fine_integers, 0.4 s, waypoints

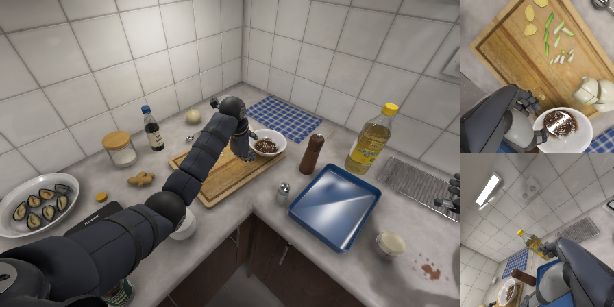R 483 -293 302, 55 80 -23, 79 -59 -17, 96, tips 15 -12 123, 21 106 124, 4 106 125, -13 107 122, -28 104 102. L 697 135 108, 70 -45 -56, 47 -30 83, 36, tips 15 -21 124, 21 -72 125, 4 -73 125, -12 -73 122, -27 -75 109. Base. Head 18 45. Camera 128 26 636, 67 22 -71, 32 -95 0
48289,-29311,30166,-18807,-7940,-13664,9600,1498,-1207,12305,2110,10568,12423,396,10635,12531,-1254,10672,12161,-2814,10439,10221,69740,13473,10842,19492,10700,5640,3607,1478,-2122,12419,2098,-7194,12527,407,-7264,12517,-1242,-7298,12165,-2740,-7506,10937,0,0,0,3209,7847

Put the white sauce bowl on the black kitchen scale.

48287,-29306,30170,-18800,-7942,-13666,9600,1492,-1200,12307,2112,10562,12425,393,10631,12533,-1256,10666,12164,-2815,10434,10224,71358,12355,6593,19486,10695,5666,3626,1488,-2092,12424,2095,-7210,12530,410,-7280,12522,-1245,-7326,12166,-2735,-7491,10937,0,0,2,3204,7846
